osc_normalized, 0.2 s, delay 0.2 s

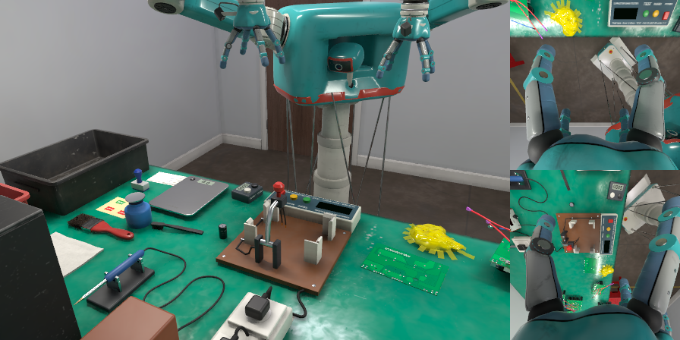R 330 -401 441, 0 0 -100, 0 100 0, 126, tips 0 -73 123, 95 0 109, 0 72 123, -95 0 109. L 417 -36 402, 0 0 -100, 0 -100 0, 126, tips 0 73 123, 73 0 123, 0 -73 123, -73 0 123. Camera 1237 -655 592, -88 24 -42, 28 96 -3

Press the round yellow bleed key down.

[-0.002, 0.075, -0.138, 0.042, -0.002, 0.001, -0.69, 0.000, 0.051, 0.001, 0.000, 0.000, 0.000, 0.000, -0.051, 0.001, 0.000, 0.000, 0.000, 0.000, 0.000, 0.000, 0.000, 0.000, 0.000, -1.00, 0.000, 0.000, 0.000, 0.000, 0.000, 0.000, 0.000, 0.000, 0.000, 0.000, 0.000, 0.000]
